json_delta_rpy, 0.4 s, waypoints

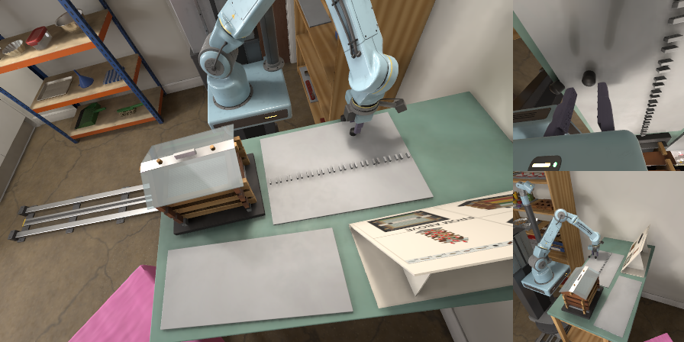R 388 376 52, 0 -1 -100, 100 0 0, 33. Base. Camera 821 139 650, -51 -11 -86, 11 98 -19

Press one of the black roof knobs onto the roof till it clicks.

{"arm": {"position": {"x": 0.2, "y": -0.2, "z": -16.9}}, "base": {"forward": 0.0, "left": 0.1, "turn_left": 0.0}}
